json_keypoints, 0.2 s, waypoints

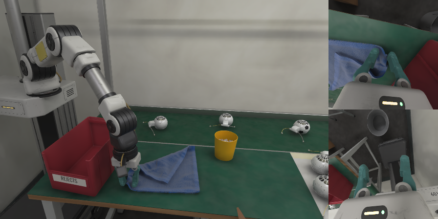R 397 67 181, 0 0 -100, 0 -100 0, 72. L 298 633 28, 2 4 -100, 3 -100 -4, 20. Camera 784 863 490, -89 -22 -40, -24 97 0
{"right": {"points": [397.3, 67.0, 301.0, 397.1, 112.7, 180.9, 397.2, 20.7, 181.1]}, "left": {"points": [295.4, 627.5, 147.9, 298.6, 612.9, 27.2, 297.3, 652.5, 28.9]}}

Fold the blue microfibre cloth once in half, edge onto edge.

{"right": {"points": [396.7, 67.1, 301.5, 396.6, 112.9, 181.4, 396.7, 20.9, 181.5]}, "left": {"points": [305.3, 625.1, 149.0, 307.6, 611.2, 28.2, 309.0, 650.8, 30.2]}}
